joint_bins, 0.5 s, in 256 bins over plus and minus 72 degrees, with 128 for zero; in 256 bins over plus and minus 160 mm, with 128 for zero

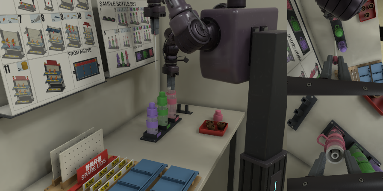R joints 104 20 -117 89 -67 13 -90, 512 -88 208, 0 0 -100, -94 35 0, 40. L joints 149 6 -127 84 -71 61 71, 486 44 516, 0 -2 -100, -100 -5 0, 11. Torso joints 881. Base. Camera -659 1030 632, 75 -59 -28, -63 -78 -3

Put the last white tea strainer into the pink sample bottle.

128 128 128 128 128 128 128 143 128 128 128 128 128 128 128 20 128 128 128 128
